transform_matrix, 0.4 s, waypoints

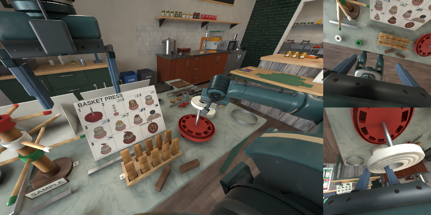R 381 -519 232, 36 -60 -71, 86 51 0, 42. L 352 -12 430, 0 0 -100, 0 -100 0, 110. Base. Camera 106 -45 530, 71 -42 -57, -51 -86 0
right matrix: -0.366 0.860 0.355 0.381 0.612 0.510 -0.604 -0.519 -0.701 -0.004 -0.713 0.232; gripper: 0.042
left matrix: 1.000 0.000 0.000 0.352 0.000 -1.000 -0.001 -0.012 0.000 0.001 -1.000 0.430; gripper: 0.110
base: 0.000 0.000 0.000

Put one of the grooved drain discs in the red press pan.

right matrix: -0.361 0.856 0.371 0.382 0.603 0.518 -0.607 -0.516 -0.712 0.005 -0.702 0.140; gripper: 0.033
